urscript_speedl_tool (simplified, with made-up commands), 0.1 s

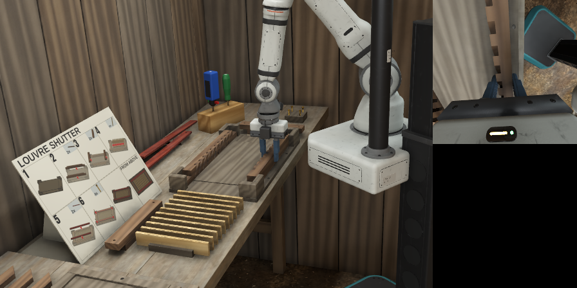R 119 729 1728, 0 100 0, 93 0 -38, 30. Base. Camera 769, -3 36 93, 100 7 0

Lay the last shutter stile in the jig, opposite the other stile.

speedl(in_tool([-0.005, 0.001, 0.012, 0.00, 0.00, 0.00]), a=5)
rq_move(211)
set_base([0.000, 0.000, 0.00])
